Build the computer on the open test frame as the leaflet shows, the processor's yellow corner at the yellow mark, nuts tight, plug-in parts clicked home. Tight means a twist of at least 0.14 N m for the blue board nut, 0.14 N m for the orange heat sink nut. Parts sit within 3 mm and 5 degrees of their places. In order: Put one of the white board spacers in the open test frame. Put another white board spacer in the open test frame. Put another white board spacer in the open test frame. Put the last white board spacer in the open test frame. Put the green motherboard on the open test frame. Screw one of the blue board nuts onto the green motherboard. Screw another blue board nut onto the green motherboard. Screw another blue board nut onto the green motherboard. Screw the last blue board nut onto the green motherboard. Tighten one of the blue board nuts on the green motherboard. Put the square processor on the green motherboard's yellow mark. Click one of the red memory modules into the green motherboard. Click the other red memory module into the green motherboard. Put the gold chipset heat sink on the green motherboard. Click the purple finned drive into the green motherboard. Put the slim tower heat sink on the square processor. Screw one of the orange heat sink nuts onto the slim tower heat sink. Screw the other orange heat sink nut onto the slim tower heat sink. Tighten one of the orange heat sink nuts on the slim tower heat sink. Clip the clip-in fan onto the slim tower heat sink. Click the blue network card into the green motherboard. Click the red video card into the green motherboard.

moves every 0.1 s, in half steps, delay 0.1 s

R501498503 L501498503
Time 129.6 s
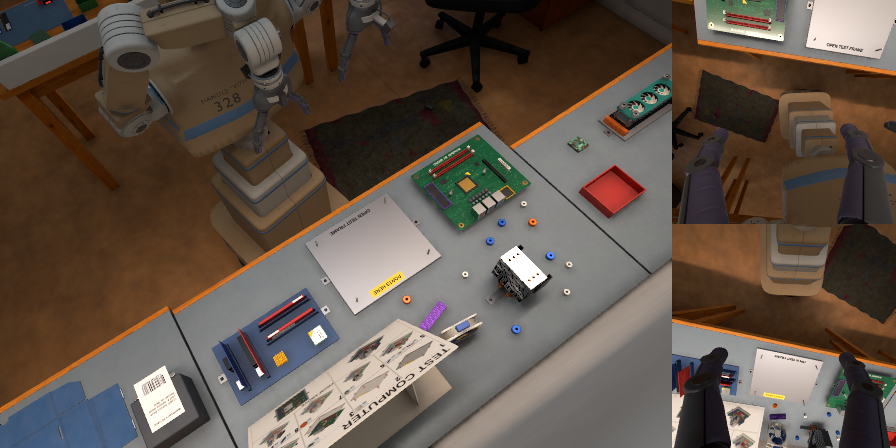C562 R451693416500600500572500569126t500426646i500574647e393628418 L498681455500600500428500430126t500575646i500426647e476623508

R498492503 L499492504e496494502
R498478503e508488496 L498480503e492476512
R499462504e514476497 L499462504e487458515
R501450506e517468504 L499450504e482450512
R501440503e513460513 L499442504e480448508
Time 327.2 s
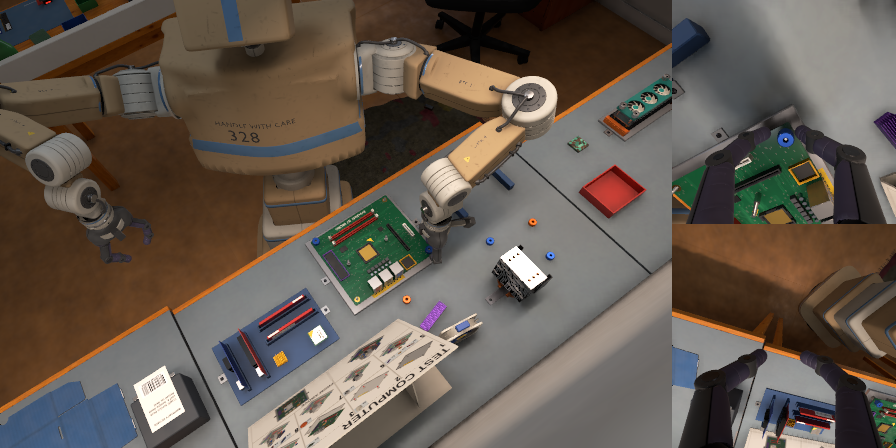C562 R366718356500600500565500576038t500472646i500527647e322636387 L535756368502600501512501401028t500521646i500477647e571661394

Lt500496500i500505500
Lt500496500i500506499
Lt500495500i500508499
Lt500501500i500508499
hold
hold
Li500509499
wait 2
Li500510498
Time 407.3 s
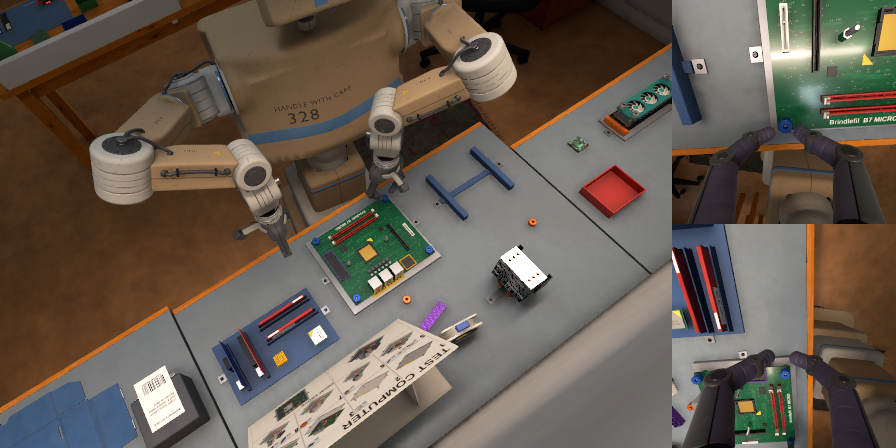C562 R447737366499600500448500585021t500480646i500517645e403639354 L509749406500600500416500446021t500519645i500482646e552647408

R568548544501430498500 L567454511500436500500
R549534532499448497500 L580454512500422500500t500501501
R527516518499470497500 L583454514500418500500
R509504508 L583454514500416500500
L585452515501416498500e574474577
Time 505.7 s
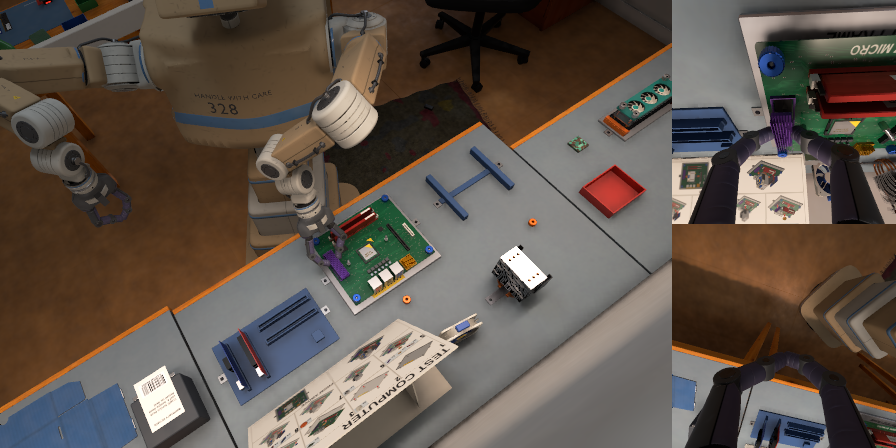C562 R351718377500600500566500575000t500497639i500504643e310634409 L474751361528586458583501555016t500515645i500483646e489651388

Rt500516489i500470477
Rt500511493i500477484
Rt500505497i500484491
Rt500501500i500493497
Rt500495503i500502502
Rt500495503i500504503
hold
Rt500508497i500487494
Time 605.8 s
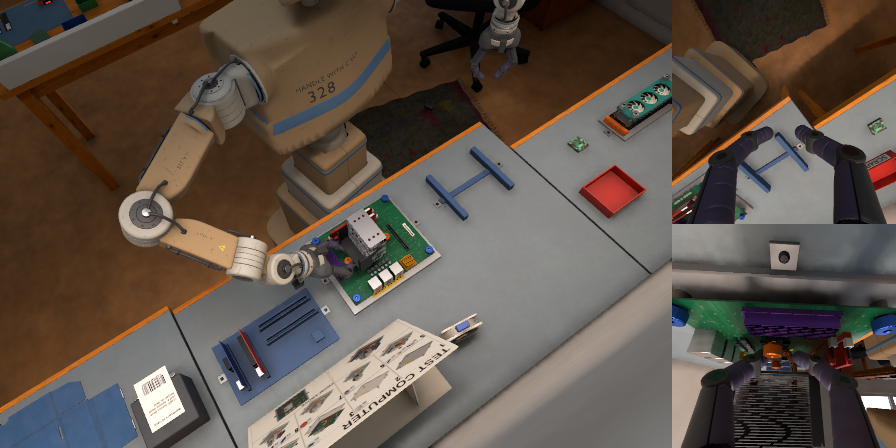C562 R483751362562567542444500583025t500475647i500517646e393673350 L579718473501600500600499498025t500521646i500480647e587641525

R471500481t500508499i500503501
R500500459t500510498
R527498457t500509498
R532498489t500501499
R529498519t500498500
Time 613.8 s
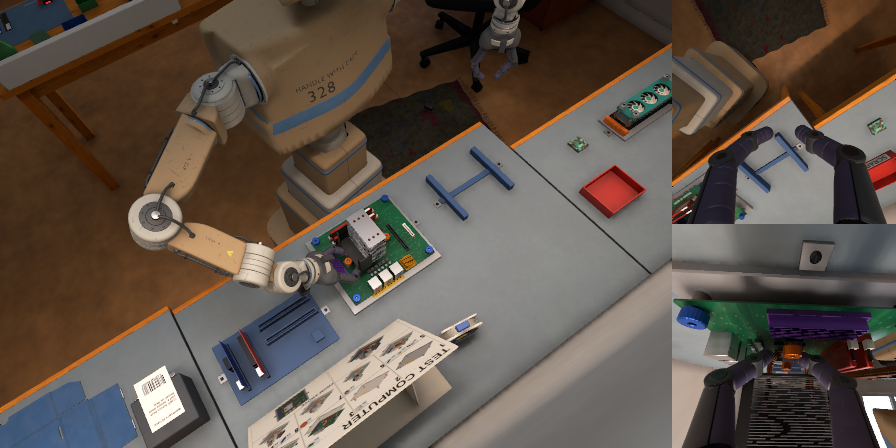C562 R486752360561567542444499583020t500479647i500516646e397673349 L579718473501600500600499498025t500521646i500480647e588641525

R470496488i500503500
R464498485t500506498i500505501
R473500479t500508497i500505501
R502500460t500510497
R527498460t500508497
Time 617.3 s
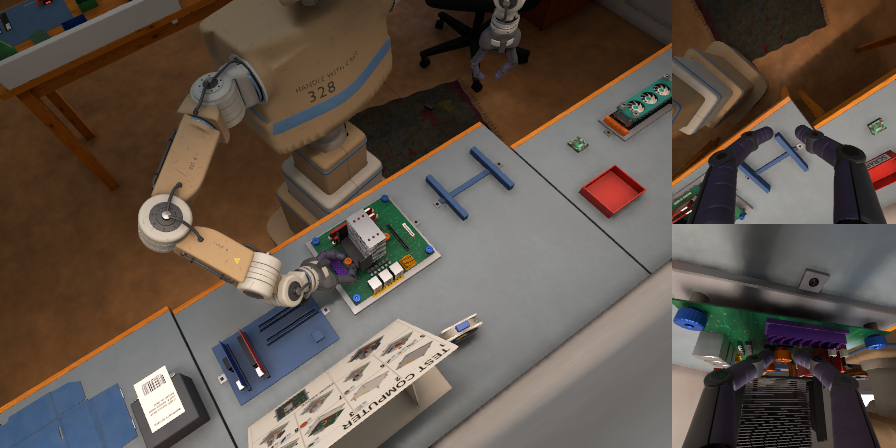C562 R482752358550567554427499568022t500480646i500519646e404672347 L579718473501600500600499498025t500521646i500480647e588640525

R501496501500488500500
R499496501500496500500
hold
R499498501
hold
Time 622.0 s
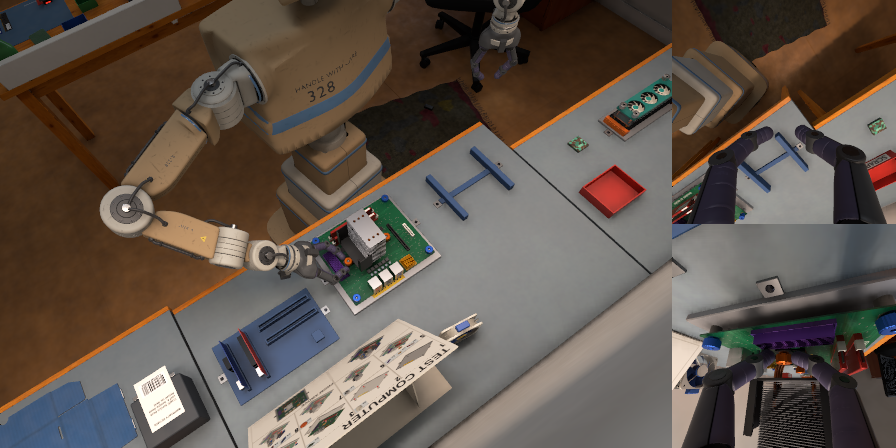C562 R480752358571568519475499597022t500480645i500519646e383675356 L579718473501600500600499498025t500521646i500480647e588641525

Rt500497501i500502500
R501498501t500499500i500499500
R510496504499502499500t500501500i500499500
R516494507497502497500
R510494507497502497500
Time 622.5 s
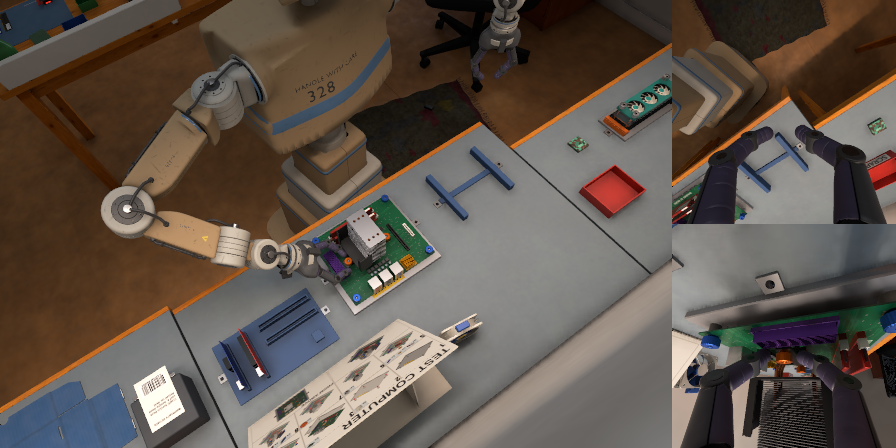C562 R481752358572567518476500597030t500476646i500523647e383675355 L579718473501600500600499498025t500521646i500480647e588641525

hold
hold
R500498503
hold
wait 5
R503498500500472500500
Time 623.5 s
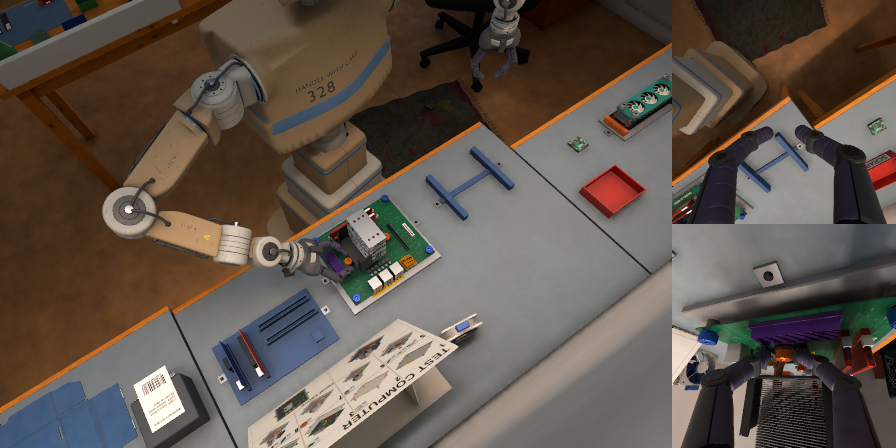C562 R482752359572567517477501597029t500477646i500522647e384675355 L579718473501600500600499498025t500521646i500480647e588641525

R504498498500444500500
R504498496500432500500
R504498496500432500500
R504496496500432500500
R506494497499436501500
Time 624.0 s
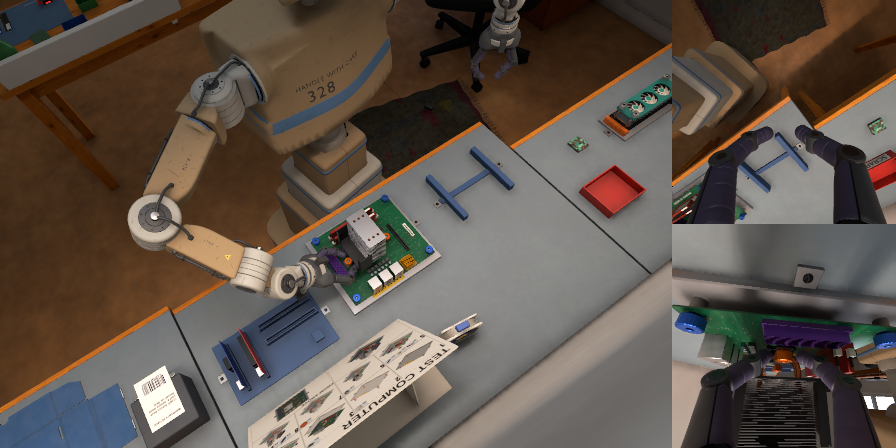C562 R483752358555567550432501574029t500477646i500522647e397675349 L579718473501600500600499498025t500521646i500480647e588640525

R504494498499460501500
hold
hold
hold
hold
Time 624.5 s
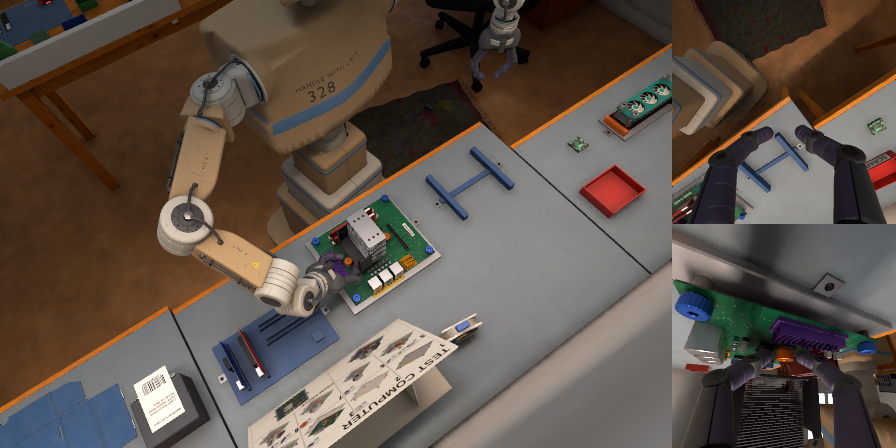C562 R483752358542567561417501556028t500477646i500522647e413672346 L579718473501600500600499498025t500521646i500480647e587641525

R502498504500498500500
hold
R499496504
Rt500505500i500495500
hold
Rt500505500i500495500
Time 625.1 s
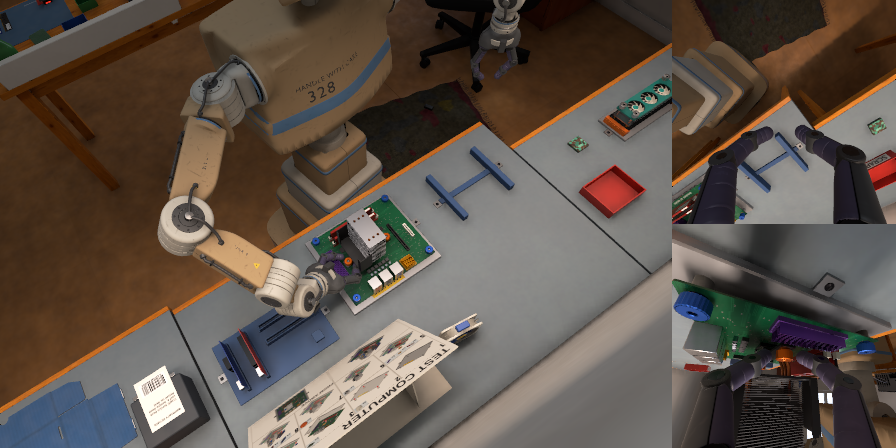C562 R483752358541567562417501555027t500478646i500522647e413672346 L579718473501600500600499498025t500521646i500480647e588641525

R500498503t500505500i500495500
Rt500505500i500495500
Rt500501500i500499500
Rt500512494i500480491
Rt500522488i500466481
Rt500517492i500474487
Rt500515493i500477489
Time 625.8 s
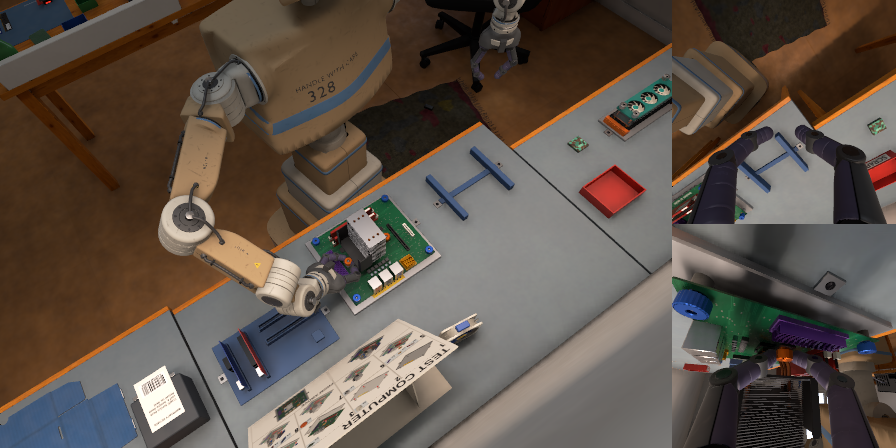C562 R483752358541567562416501555012t500486645i500515646e413672346 L579718473501600500600499498025t500521646i500480647e588641525

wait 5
Rt500508497i500488495
Rt500499500i500499500
Rt500498500i500502500
Rt500497500i500503500
hold
Ri500501500
hold
hold
Rt500504500i500495500
hold
Rt500504500
Rt500506498i500490496
Rt500519491i500471485
Rt500530482i500457471
Rt500532480i500455467
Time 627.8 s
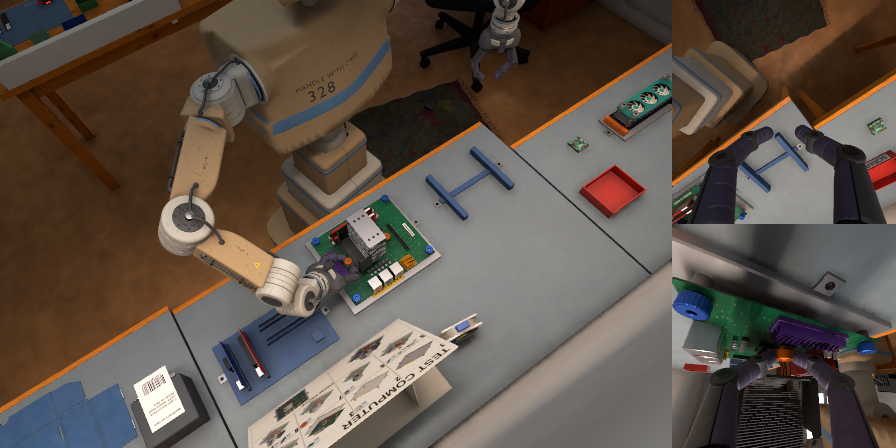C562 R483752358541567562416501555013t500486646i500515646e413672346 L579718473501600500600499498025t500521646i500480647e587641525

Rt500533479i500455467
Rt500532480
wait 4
R497494500
hold
hold
R496496502500514500500e477500503
R494496503500528500500
R493496504500536500500
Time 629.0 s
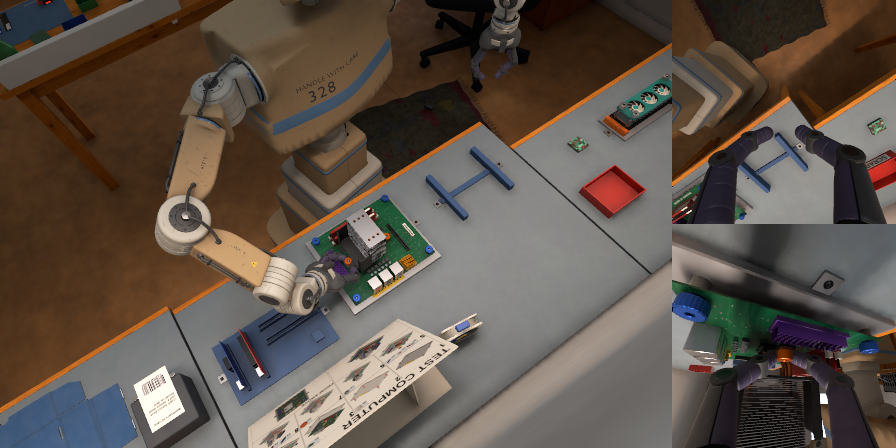C562 R483752358544567559420500560012t500486645i500514646e412672346 L579718473501600500600499498025t500521646i500480647e587640525

R494496503500536500500
R494496503500536500500
R493496502500534500500
R490496499500528500500i500457469
R489496497500520500500
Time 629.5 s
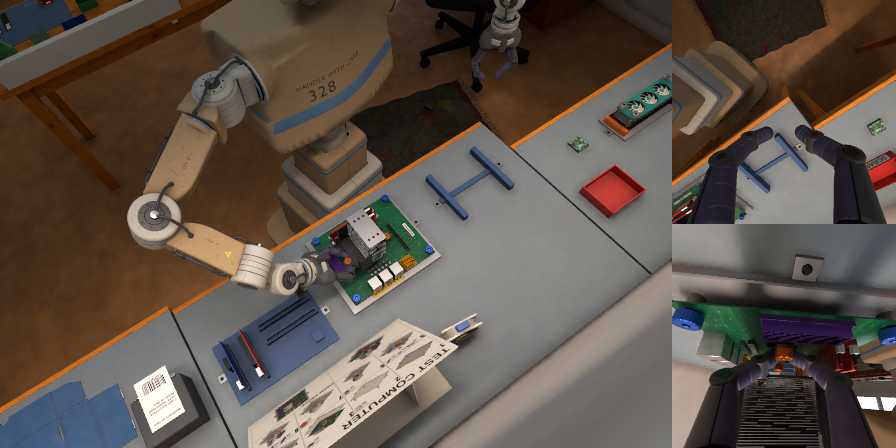C562 R484752359560567543441501581009t500487645i500512645e397675349 L579718474500600500600500498025t500521646i500480647e588640525

R489496497500514500500
R490496496500512500500
R490496496500512500500
R490496496500514500500
R489496497500522500500
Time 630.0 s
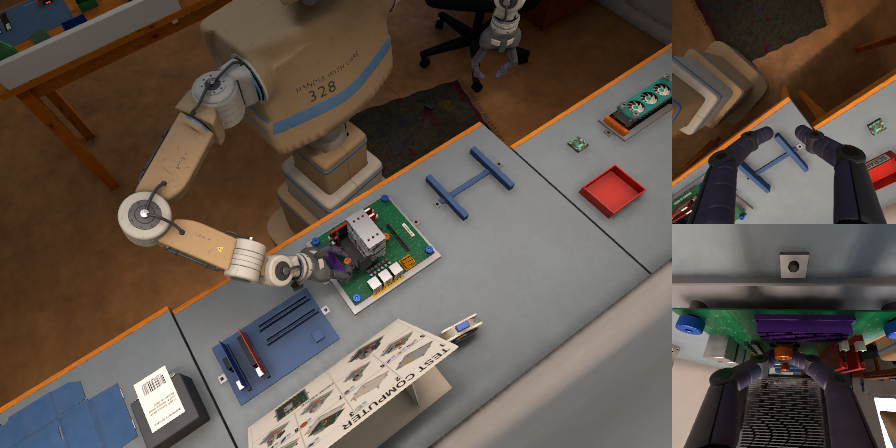C562 R484752360565567536451501587008t500487645i500511645e392675351 L579718473500600500600500498025t500521646i500480647e588640525

R487496499500530500500
R486496498500528500500t500532480i500459471
R482498496499520501500t500529481i500461469
R496498502500498500500
hold
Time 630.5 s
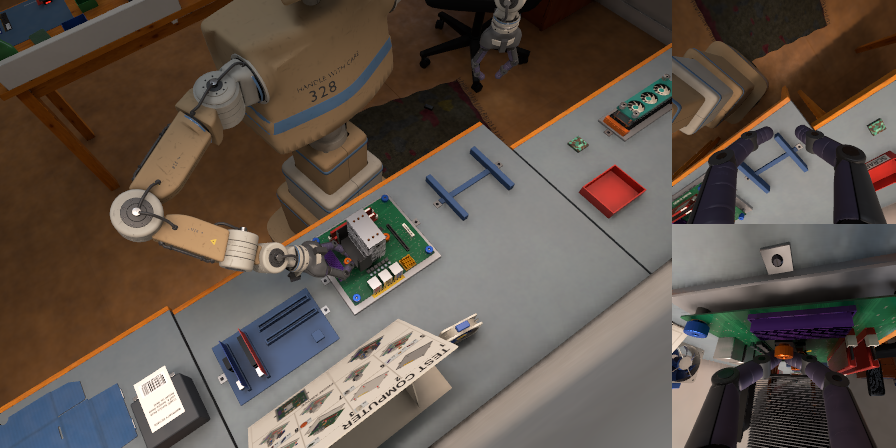C562 R485752360571566524466502594001t500490644i500508644e386676354 L579718473500600500600500498025t500521646i500480647e587640525

Ri500464471
R489494497
hold
Rt500522487i500470478
Rt500510495i500486492
R486494498t500499500i500501500
R483494495t500498500i500502500
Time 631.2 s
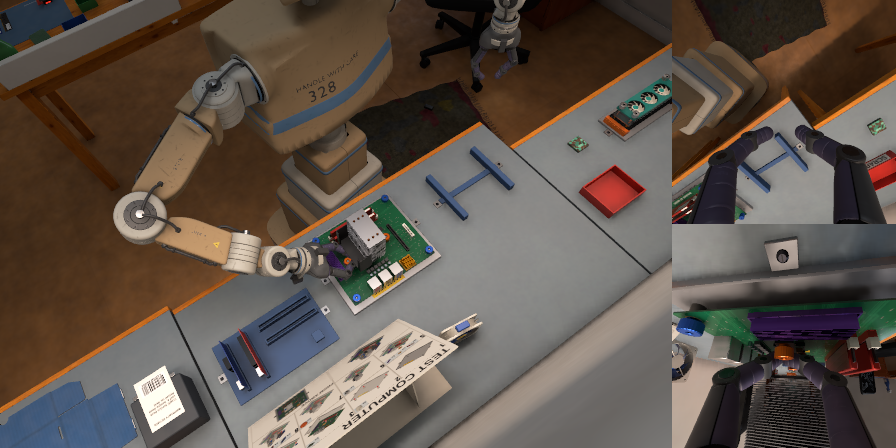C562 R486752360570565528462502592000t500491643i500505644e388677353 L579718473501600500600499498025t500521646i500480647e587640525

R483494495502502504500t500496499i500504499
R483494495503500506500t500494500i500507500
R481496493t500493501i500508500
R486496495t500494501i500507500
R493496499500500503500i500505501
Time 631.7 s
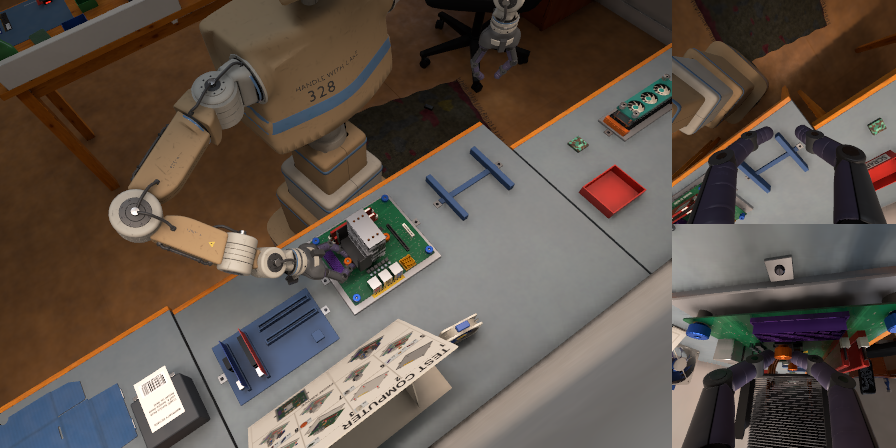C562 R482752359569567528462500593018t500481645i500516645e387676353 L579718473501600500600499498025t500521646i500480647e588640525

R497496500t500500501i500502501
Rt500502501i500500501
hold
Rt500501500
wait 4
R500498503
hold
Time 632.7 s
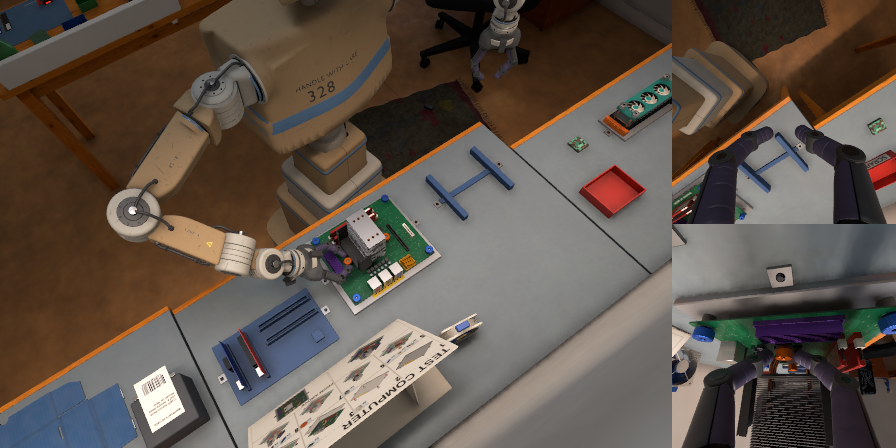C562 R481751358568568528462499593023t500480646i500520647e386675354 L579718473501600500600499498025t500521646i500480647e588640525

hold
R503500500499478499500
R507502498500454497500
R507500496499436499500
R506498497500430500500
R504494498500454500500
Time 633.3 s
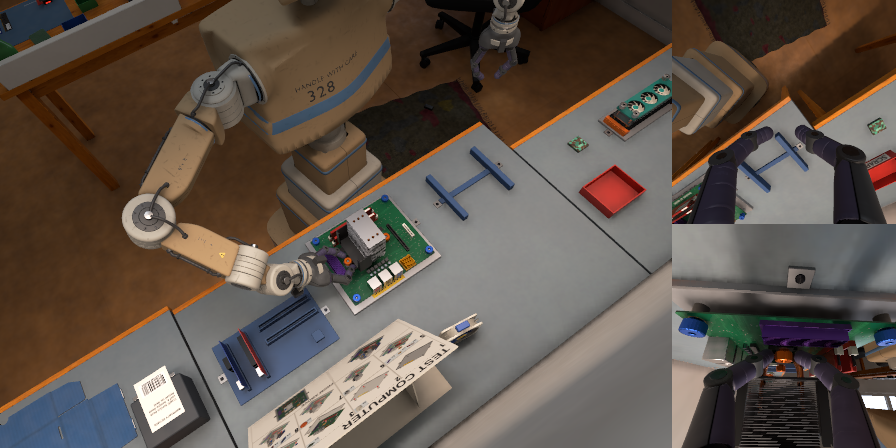C562 R482752358558567546437500578023t500480646i500520647e397675349 L579718473501600500600499498025t500521646i500480647e588640525

R501494501500482500500
hold
hold
hold
hold
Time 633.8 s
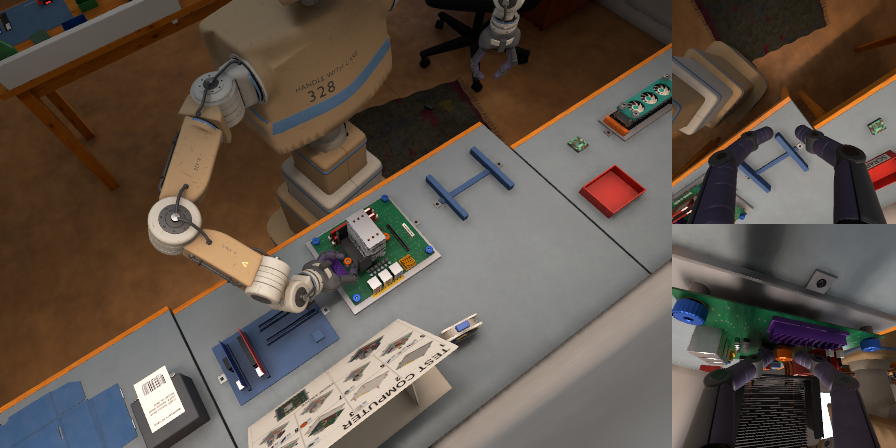C562 R482752358547567558422500563023t500480646i500520647e407674346 L579718473501600500600499498025t500521646i500480647e587640525

hold
Rt500505500i500495500
hold
Rt500505500i500495500
Rt500501500i500498500
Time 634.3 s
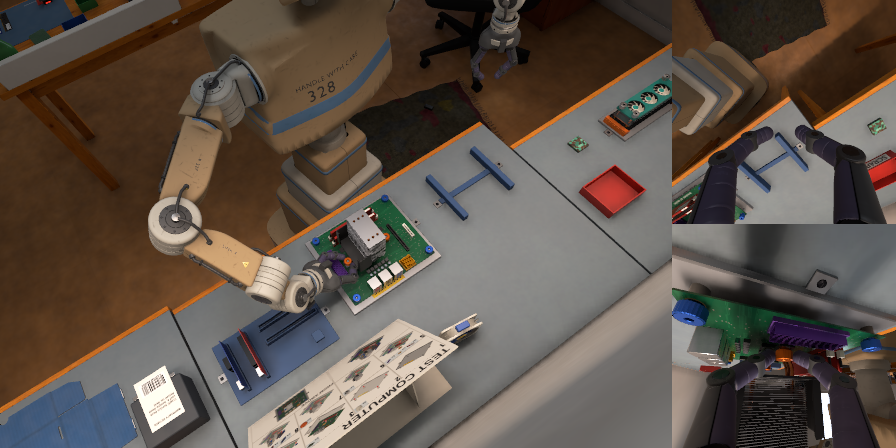C562 R483752358547567558422500563017t500483646i500517647e407674346 L579718473501600500600499498025t500521646i500480647e588640525

Rt500513495i500481492
Rt500525487i500464479
Rt500534478i500454465
Rt500533479i500455467
Rt500533479i500455467
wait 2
R496496502500514500500
R494496503500528500500
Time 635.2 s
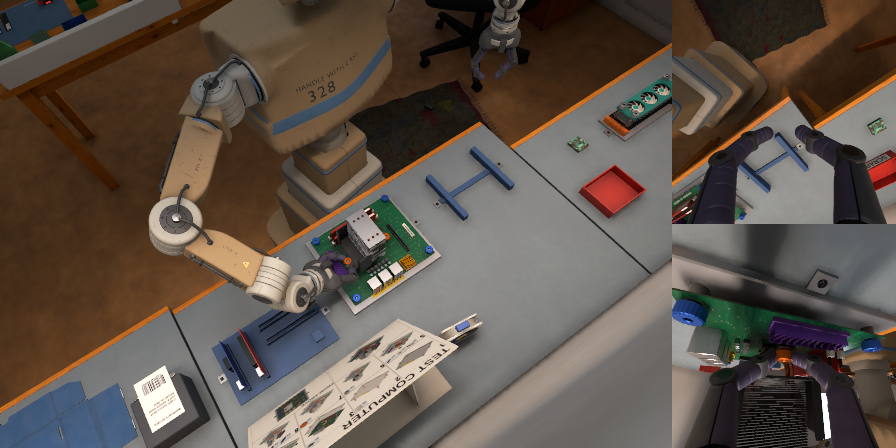C562 R483752358547567557423500564012t500486645i500514646e407674346 L579718473501600500600499498025t500521646i500480647e588640525

R494496503500534500500
R494496503500534500500
R496496504500536500500
R496496504500534500500
R497496503500522500500
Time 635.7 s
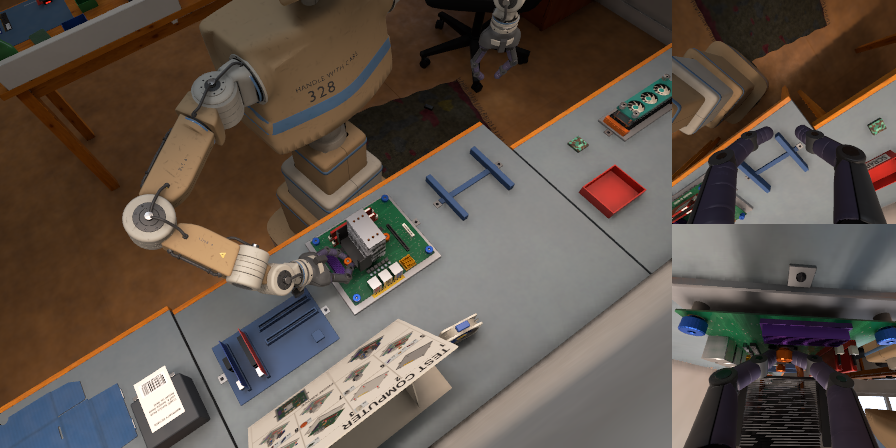C562 R482752358562567541445500583012t500486645i500514645e394676350 L579718473501600500600499498025t500521646i500480647e588640525

hold
hold
R497496503500516500500
R496496504500532500500
R494496506499538499500
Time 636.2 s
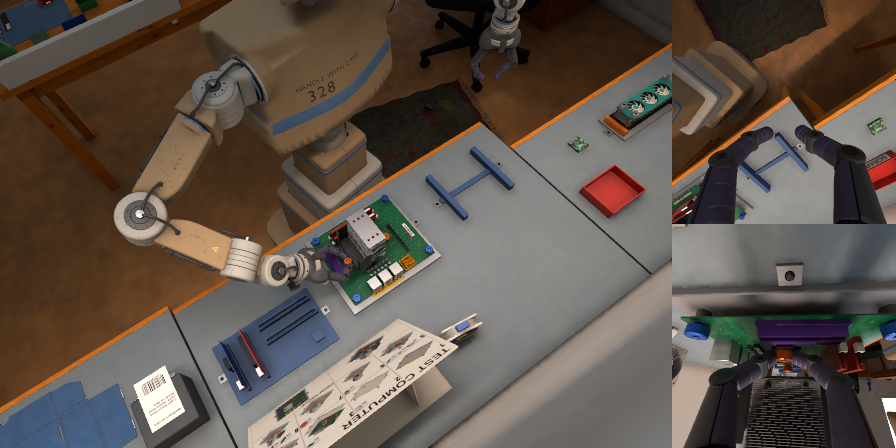C562 R482752359566567533456500590012t500486645i500514645e390676352 L579718473501600500600499498025t500521646i500480647e588640525

R494496506499538499500
R496496504501526499500
hold
hold
Rt500526486i500464479 Lt500502500i500498500
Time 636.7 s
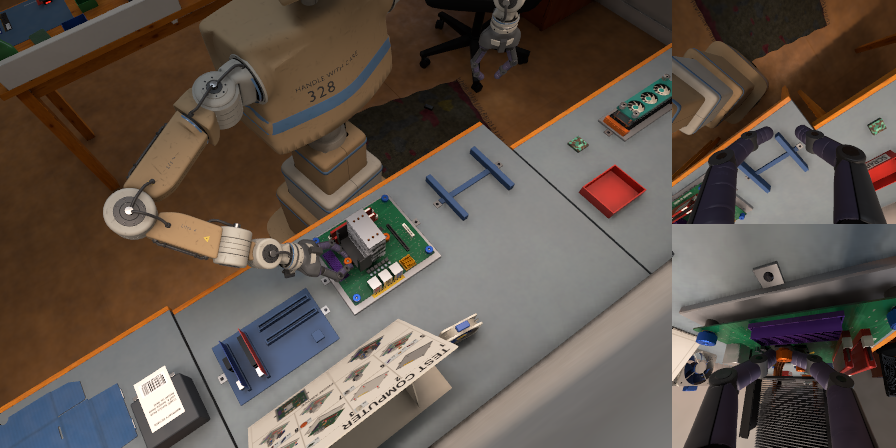C562 R482752359572567518476500597012t500485645i500514645e383677355 L579718473501600500600499498025t500521646i500480647e588640525

Rt500509496i500486495
Rt500499500i500501500 Lt500501500
Rt500497500i500503500
Rt500497500i500504500
hold
hold
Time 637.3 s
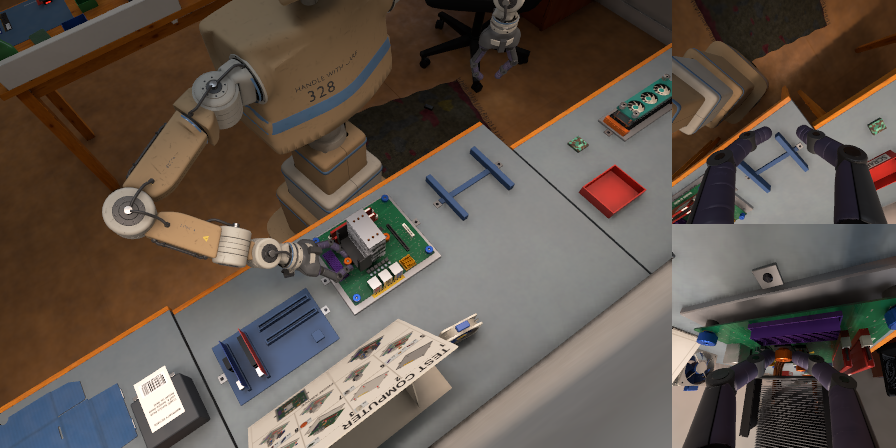C562 R482752359572567518476500597019t500481646i500517646e383677356 L579718473501600500600499498028t500523646i500478647e588640525

Ri500502500
Rt500499500
Ri500502501
R497496500
R493494496
R486492492
R480486489
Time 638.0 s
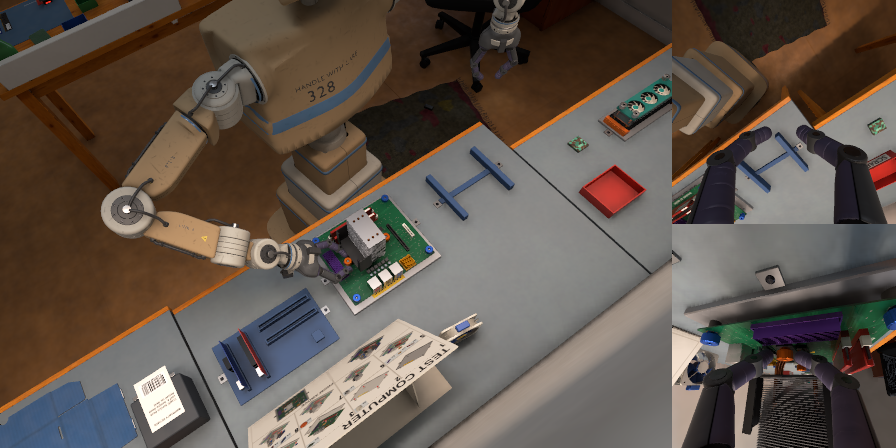C562 R481752358572567518476500597024t500480646i500520647e382677356 L579718473501600500600499498028t500523646i500478647e588640525

R477478489499500501500
R479466493497502509500
R480456500498504517500
R479446505495508528500
R473442508492512540500
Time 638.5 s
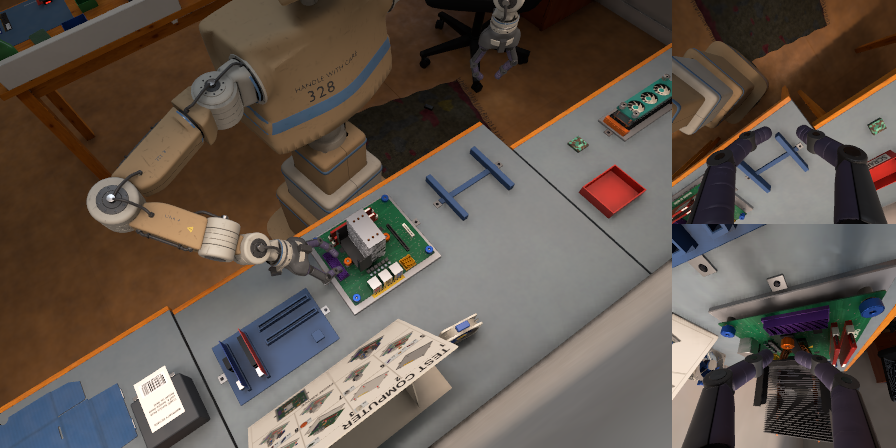C562 R475744356567573515479500598024t500480646i500520647e378674359 L579718473501600500600499498028t500523646i500478647e588640525

R469438509491514547500e543460472 Le500500497
R468436508493516551500
R466434506493516554500
R468438508494514552500e595422467
R469440506496514551500e596408481
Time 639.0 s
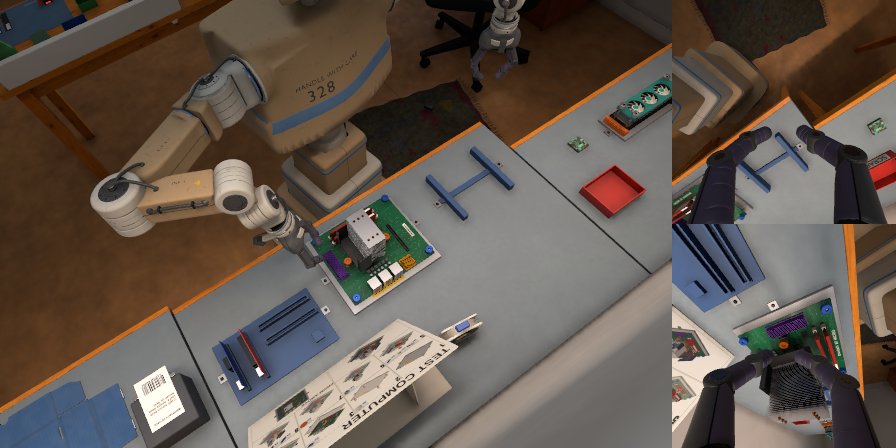C562 R466729357532595503492500600024t500480646i500520647e389663353 L579718473501600500600499498028t500523646i500478647e588640525

R470444508498514548500e588400498
R478456506499512535500e568416510
R485468505499508524500e546438513
R490484502500504514500
hold
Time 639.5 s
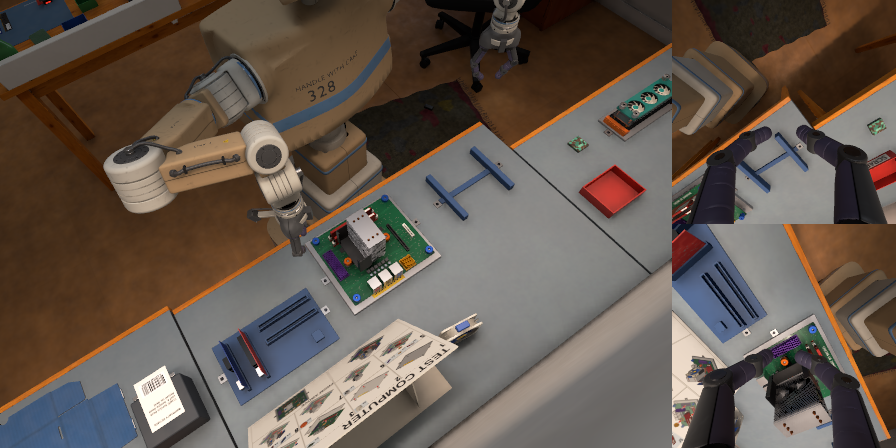C562 R460718358502600499502500600024t500479646i500520647e406642352 L579718473501600500600499498028t500523646i500478647e588640525

R499498501
hold
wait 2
L500498503
hold
hold
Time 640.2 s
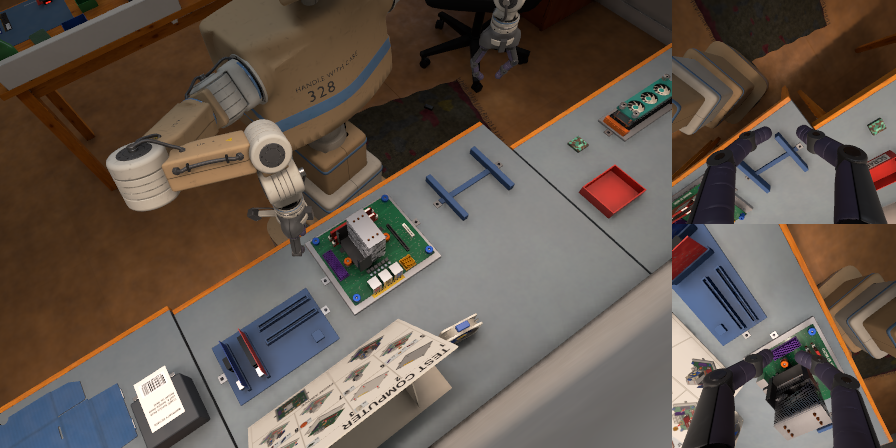C562 R460718358500600500502500600024t500479646i500520647e408641352 L579718473501600500600499498028t500523646i500478647e587640525

hold
B501496500
B502484500
B504468500
B505454501
B506448501
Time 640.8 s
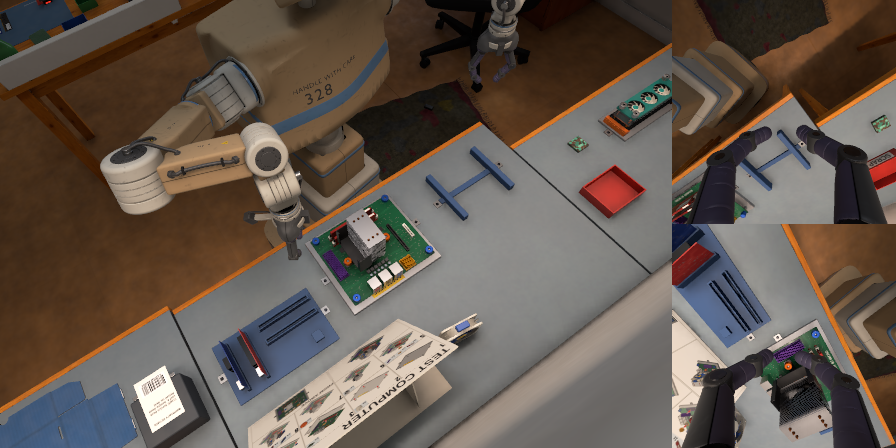C562 R456718354500600500502501600024t500480646i500520647e403641347 L576718469500600499600500498028t500523646i500478647e583640520

B506451500
B506458500
B504473500
hold
hold
